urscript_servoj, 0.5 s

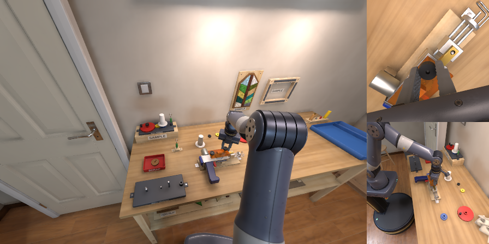R joints 2 40 73 0 67 -168, 568 -17 930, 0 0 -100, -25 -97 0, 26. Torso joints 460. Base. Camera 28 166 1501, 80 12 -59, 14 -99 0
servoj([0.0365, 0.6957, 1.2798, 0.0039, 1.1663, -2.9288])
rq_move(195)
set_torso([0.460])
set_base([0.000, 0.000, 0.0000])

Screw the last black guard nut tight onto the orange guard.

servoj([0.0360, 0.6938, 1.2820, 0.0037, 1.1647, -2.3854])
rq_move(255)
